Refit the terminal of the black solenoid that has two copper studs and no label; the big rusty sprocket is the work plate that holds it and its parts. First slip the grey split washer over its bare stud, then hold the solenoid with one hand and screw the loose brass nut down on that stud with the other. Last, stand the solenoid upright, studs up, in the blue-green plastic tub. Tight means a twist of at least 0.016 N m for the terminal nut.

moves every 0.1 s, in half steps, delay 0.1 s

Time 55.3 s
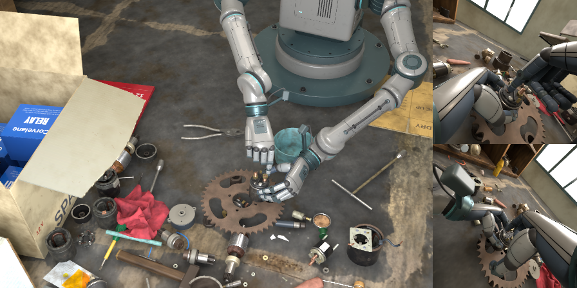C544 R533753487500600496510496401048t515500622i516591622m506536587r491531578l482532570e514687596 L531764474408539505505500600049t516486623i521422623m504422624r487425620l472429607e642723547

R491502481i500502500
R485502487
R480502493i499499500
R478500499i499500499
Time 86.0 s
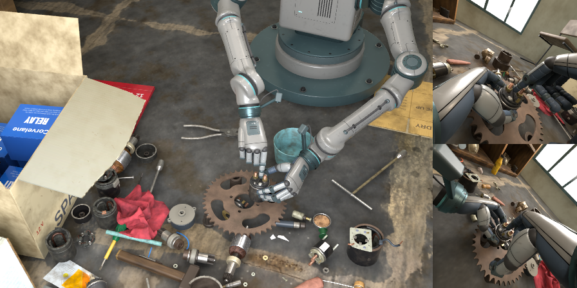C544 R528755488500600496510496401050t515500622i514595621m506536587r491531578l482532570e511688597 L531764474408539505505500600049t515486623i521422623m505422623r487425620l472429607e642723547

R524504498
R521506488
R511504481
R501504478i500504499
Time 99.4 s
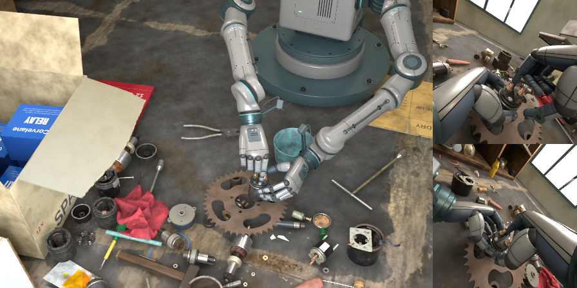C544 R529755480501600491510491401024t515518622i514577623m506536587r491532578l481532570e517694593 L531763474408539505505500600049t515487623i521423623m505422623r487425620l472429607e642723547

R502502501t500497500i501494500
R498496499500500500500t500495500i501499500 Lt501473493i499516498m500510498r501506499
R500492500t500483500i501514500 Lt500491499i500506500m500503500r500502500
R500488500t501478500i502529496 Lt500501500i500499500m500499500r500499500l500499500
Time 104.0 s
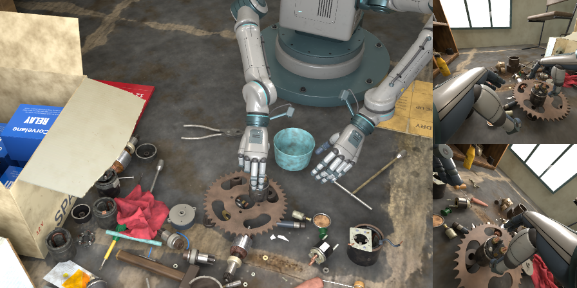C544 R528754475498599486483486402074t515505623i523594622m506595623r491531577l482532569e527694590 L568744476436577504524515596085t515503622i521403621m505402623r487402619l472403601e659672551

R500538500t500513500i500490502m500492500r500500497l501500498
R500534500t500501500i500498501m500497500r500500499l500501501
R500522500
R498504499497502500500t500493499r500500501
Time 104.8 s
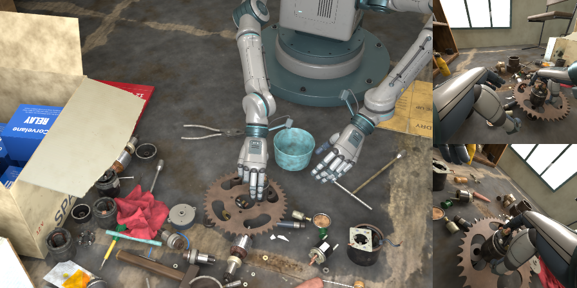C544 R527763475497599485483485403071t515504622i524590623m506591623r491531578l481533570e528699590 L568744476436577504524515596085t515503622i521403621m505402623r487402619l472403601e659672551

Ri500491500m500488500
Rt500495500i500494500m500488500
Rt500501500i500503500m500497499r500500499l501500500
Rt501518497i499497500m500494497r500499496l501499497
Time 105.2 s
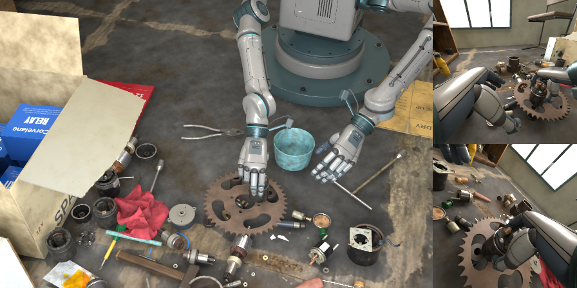C544 R528763475498599485483485403053t515510622i524579623m506577624r491531578l481533570e528699590 L568744476436577504524515596085t515503622i521403621m505402623r487402619l472403601e659672551

Rt502534493i499489499m500487495l502499496
Rt503535491i499485498m500483494r500499496
Rt503535490i499481497m499477493r500499496l502500496
Rt503536489i498481497m499476493r500499496l502500496
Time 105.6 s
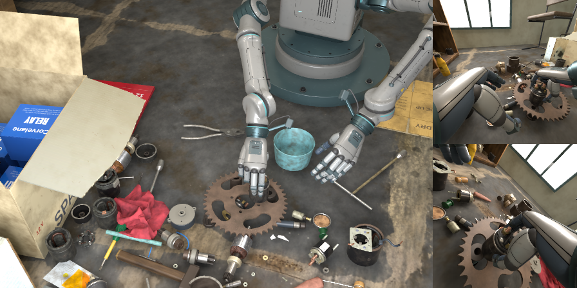C544 R528763475498599485483485403049t515513622i524578623m506577622r491530575l482531567e528699590 L568744476436577504524515596085t515503622i521403621m505402623r487402619l472403601e659672551

Rr500499496l501499496
Rt503537488i498483497m500479493r500499496l501499496
R500496500
R500482500t502537488r500499496l500500497
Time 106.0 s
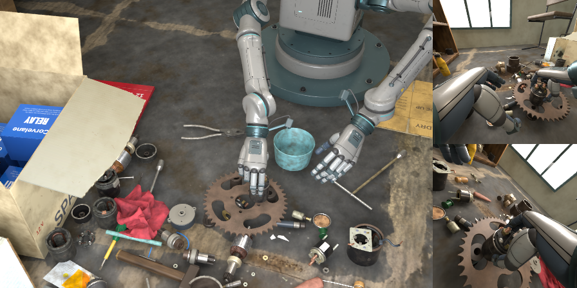C544 R528763475498599486483485403048t516513623i524577623m505575623r492529571l483531561e528699590 L568744476436577504524515596085t515503622i521403621m505402623r487402619l472403601e659672551

R500464500
R502448501r500500496l500500498e482466504
R505444504
R512450514r500500496
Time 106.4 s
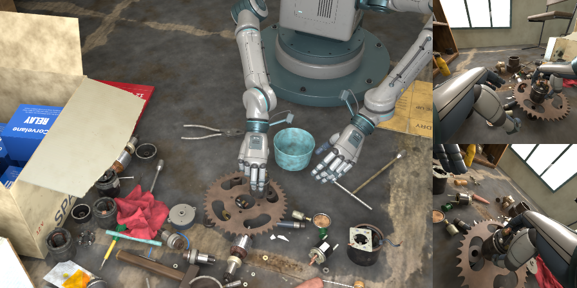C544 R528757475497599485483485403048t516513623i524577623m505575623r492528567l483531558e526695591 L568744476436577504524515596085t515503622i521403621m505402623r487402619l472403601e659672551

R523456527
R536472549500498500500
R550484567
R557492581e523400529
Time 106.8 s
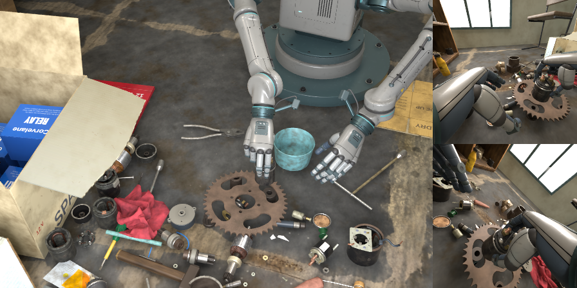C544 R532750481497599485483485403048t516513623i524577623m505575623r492528565l483530557e523680594 L568744476436577505524515596085t515503622i521403621m505402623r487402619l472403601e659672551

R557496584
R557498584e558418533
R554498585502498501500e544434535
R553498586e515450533
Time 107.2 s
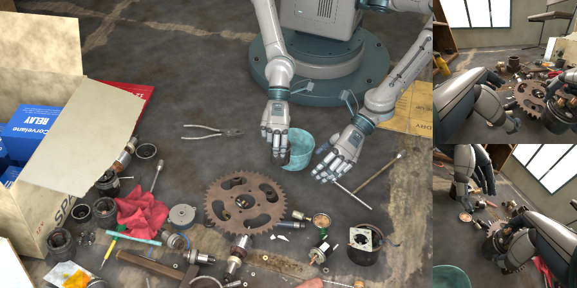C544 R543749499498599484482484403048t516513623i524577623m505575623r492528565l483530557e532659601 L568744476436577505524515596085t515503622i521403621m505402623r487402619l472403601e659672551

R554496582e494462532
R546496569e495472526
R539498556
R526504539
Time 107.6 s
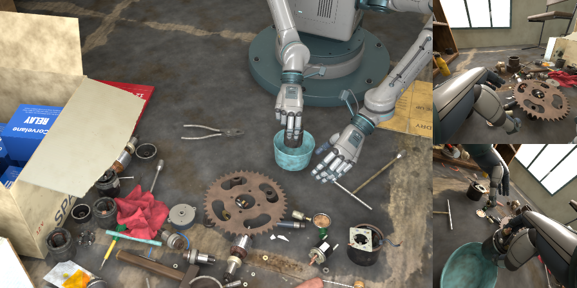C544 R554750516497599485483484403048t516513623i524577623m505575623r492528565l483530557e534650608 L568744476436577504524515596085t515503622i521403621m505402623r487402619l472403601e659672551

R515510521
R508508509t501537488m501479493r500501498l501501500
hold
hold
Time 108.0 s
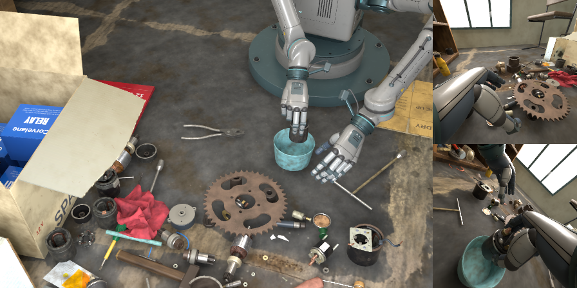C544 R558752522497599485483485403048t516513623i524577623m505575623r492528565l483531557e534649609 L568744476436577504524515596085t515503622i521403621m505402623r487402619l472403601e659672551

R493512502
R488530506
R490540507
R496538502
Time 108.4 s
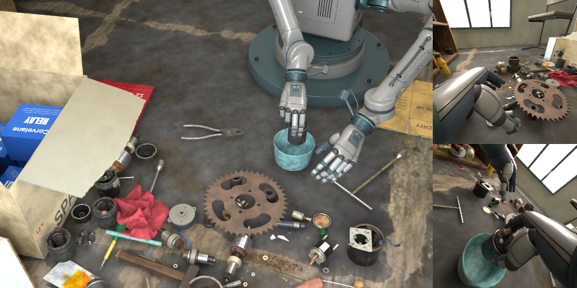C544 R557756523497599485483485403048t514513623i524577623m506575623r492529564l483531556e533651607 L568744476436577504524515596085t515503622i521403621m505402623r487402619l472403601e659672551

R500538500
R500540500
R500540500
R500540500500502500500
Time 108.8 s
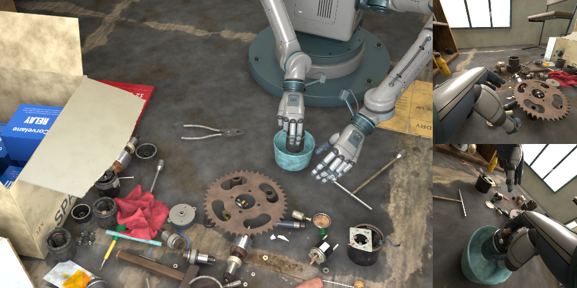C544 R556765523497599485483485403048t514513623i524577623m506575623r492529564l483531556e530657603 L568744476436577504524515596085t515503622i521403621m505402623r487402619l472403601e659672551

R500534500
R499526502
R499512502
R500500500t503537487r500500498
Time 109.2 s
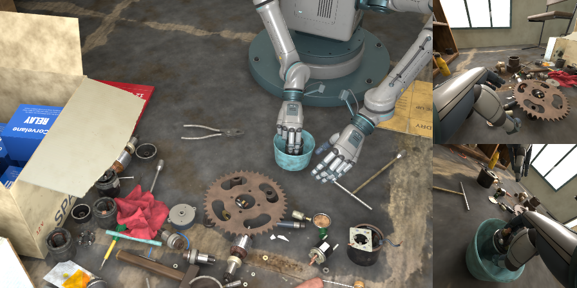C544 R556773523497599485483485403048t514513623i524577623m506575623r492529564l483531556e528664599 L568744476436577504524515596085t515503622i521403621m505402623r487402619l472403601e659672551

hold
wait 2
R500496500
R501498498
R501502498
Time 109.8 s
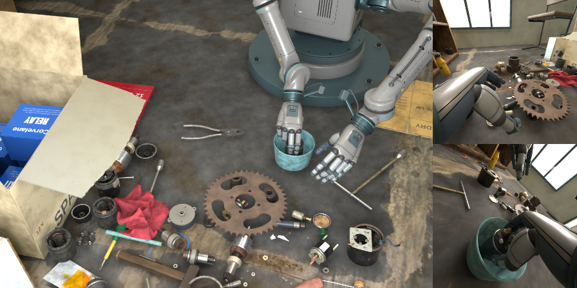C544 R556774523497599485483485403048t515513623i524577623m506576623r492529564l483531556e528665599 L568744476436577504524515596085t515503622i521403621m505402623r487402619l472403601e659672551

R500502500
R499502502
R500502500t504537487
R500502500
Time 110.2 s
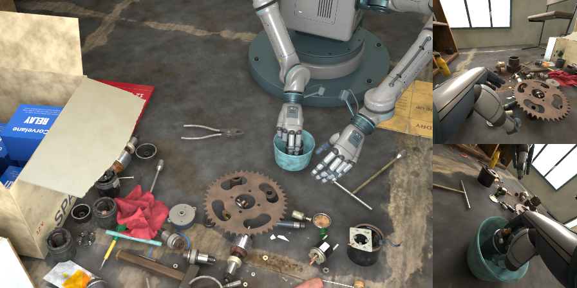C544 R556775523497599485483485403048t515513623i524577623m506576623r492529564l483531556e528665598 L568744476436577504524515596085t515503622i521403621m505402623r487402619l472403601e659672551

R500502500
R500502500
R500502500
R500502503
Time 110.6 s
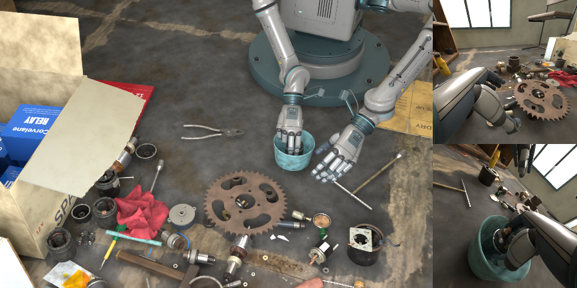C544 R556776523497599485483485403048t516513623i524577623m506575623r492529564l483531556e528667598 L568744476436577504524515596085t515503622i521403621m505402623r487402619l472403601e659672551

R500496500
R500496500
hold
hold
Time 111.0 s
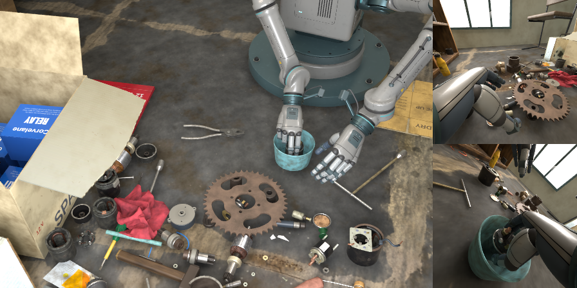C544 R556776523497599485483485403048t516513623i524578623m506576623r492529564l483531556e528667598 L568744476436577504524515596085t515503622i521403621m505402623r487402619l472403601e659672551

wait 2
Rt502534490i497483498m499480494
R500502500t501516497i499493499m500491498r500500499
Rt500499500i500501500m500501500r500500499l500500499
Rt500497500i501502500m501503500r499500500l499500500
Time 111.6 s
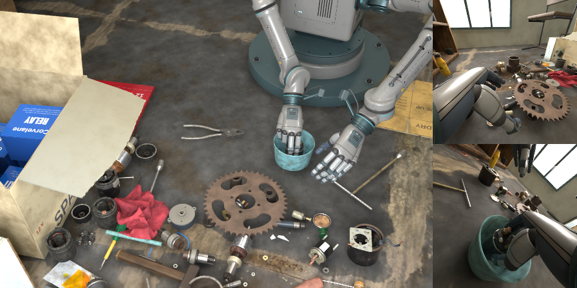C544 R557776523497599485483485403049t516513623i524579623m506576623r492529564l483531556e528667598 L568744476436577504524515596085t515503622i521403621m505402623r487402619l472403601e659672551

R500500503t500496500i500504500m500504500r499500500l500500501
Rt499492499i500508500m500510499r500500503l500501504
R500500503t499495499i499509500m500510499r500501507l500500506
R500498503t499499499i499505500m500505499r500501505l500500507
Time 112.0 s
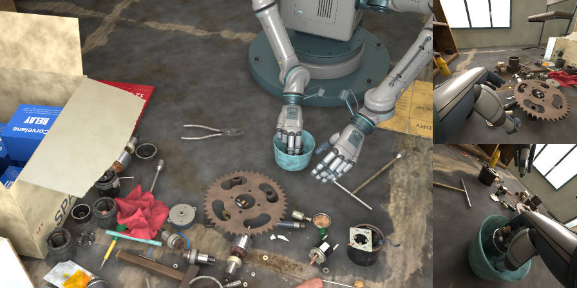C544 R557776523497599485483485403064t516506622i524586623m506584623r492529566l483532558e528667598 L568744476436577504524515596085t515503622i521403621m505402623r487402619l472403601e659672551

R500482500t499503500i499499500l500500510
R500462500500498500500i500497500m500498500r500501503
R500448500t500502500r500501503l500501504
R500444500i500499500r499501503l500501502
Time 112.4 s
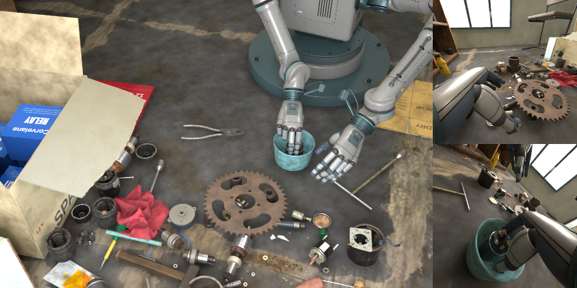C544 R557771523497599485484485403064t515508622i524587623m506587622r492530573l482531567e528664599 L568744476436577504524515596085t515503622i521403621m505402623r487402619l472403601e659672551

R500442500r499501503l500501502
R499442502l500501504
R495444504500500497500r500500502
R487446508496500495500l501500501e490464535
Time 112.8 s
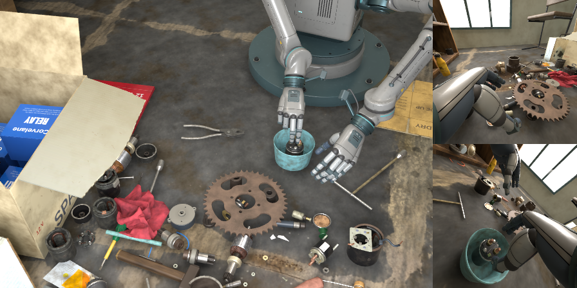C544 R556758523498599485483485403062t515509622i524586623m506586623r491531577l481532569e529654605 L568744476436577504524515596085t515503622i521403621m505402623r487402619l472403601e659672551

R469446519491502488500l501500501
R451448529487504481500
R440454535485504477500
R433460540482504474500
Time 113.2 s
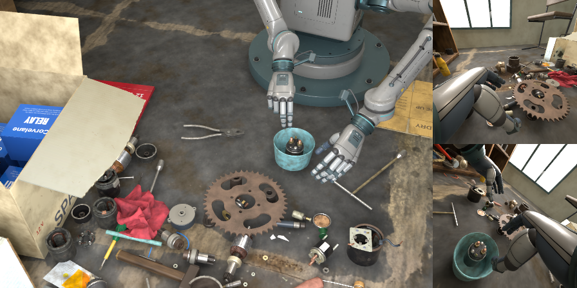C544 R549747528508597477480479404062t515509622i524586623m506586623r491531578l482532570e519648615 L568744476436577504524515596085t515503622i521403621m505402623r487402619l472403601e659672551

R429462542481504471500
R432464542483504473500
R437468538485504477500
R446472533485504479500e420570592
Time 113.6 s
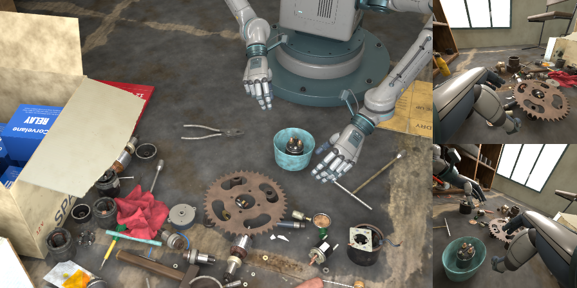C544 R536739537526590464472472408062t515509622i524586623m506586623r491531578l482532570e491656635 L568744476436577504524515596085t515503622i521403621m505402623r487402619l472403601e659672551

R457478525489502485500e436570580
R470486518494502488500e465546554
R483492510e486520529
Re496506509
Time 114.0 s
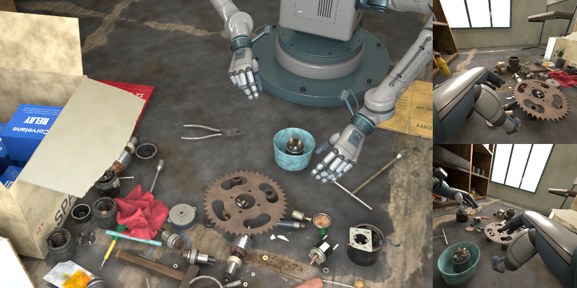C544 R529735542536583458468469411062t515509622i524586623m506586623r491531578l482532570e478669651 L568744476436577504524515596085t515503622i521403621m505402623r487402619l472403601e659672551

R500500500500500500500
hold
hold
hold
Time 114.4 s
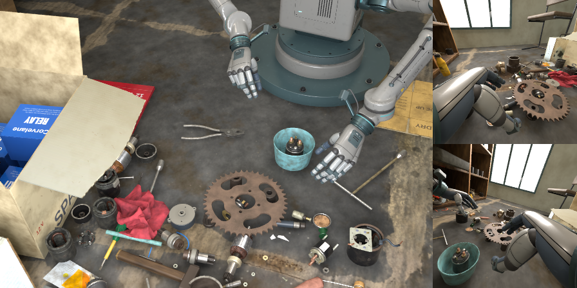C544 R529734542536583458468468411062t515509622i524586623m506586623r491531578l482532570e477670653 L568744476436577504524515596085t515503622i521403621m505402623r487402619l472403601e659672551

hold
hold
hold
hold
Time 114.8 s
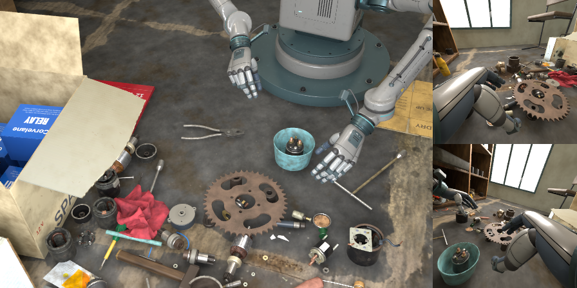C544 R529734542536583458467469411062t515509622i524586623m506586623r491531578l482532570e478670653 L568744476436577504524515596085t515503622i521403621m505402623r487402619l472403601e659672551

hold
hold
hold
hold
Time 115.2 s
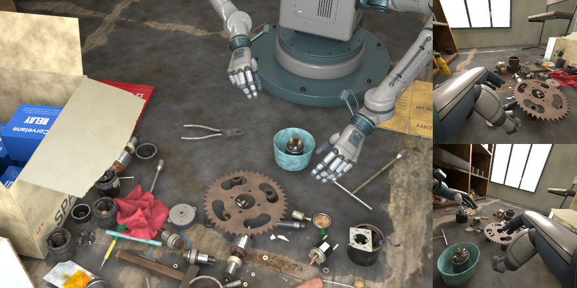C544 R529734542536583458467469411062t515509622i524586623m506586623r491531578l482532570e478670653 L568744476436577504524515596085t515503622i521403621m505402623r487402619l472403601e659672551

done
